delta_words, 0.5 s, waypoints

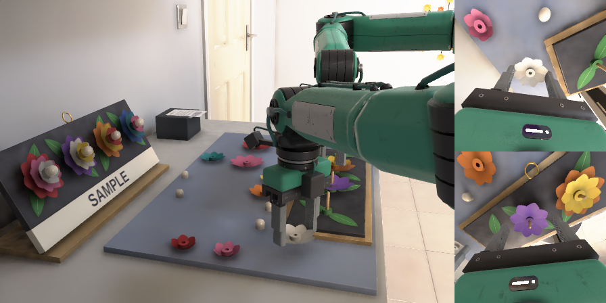R 214 338 875, 1 100 -1, 63 0 78, 90. L 108 369 656, 0 100 -1, 80 0 60, 62. Base. Camera 418, -1 33 95, 100 2 0

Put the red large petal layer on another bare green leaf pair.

R left 41 up 16 away 103 ccw 7 open 3 L right 27 up 50 away 55 ccw 9 close 4 B500500500
